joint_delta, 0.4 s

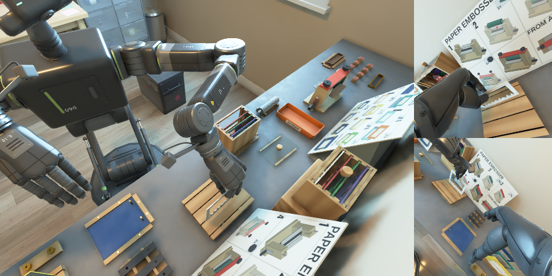R joints 128 33 -81 109 -87 80 -130, 451 -34 271, 0 0 -100, 85 52 0, 96, tips 15 -12 123, 21 106 124, 4 106 125, -13 107 122, -28 104 102. L joints 114 54 -95 105 59 -81 75, 593 284 135, 10 3 -99, -93 -36 -10, 0, tips 15 -41 124, 16 -54 125, 7 -44 69, -9 -40 61, -21 -40 56. Torso joints 176. Base. Camera 761 134 675, -52 28 -80, 46 89 1

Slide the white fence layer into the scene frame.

R498500499501499499501500 L587507541480584427428500t500495499i500505498m500500498r499499498l500500498 T501 B500500500
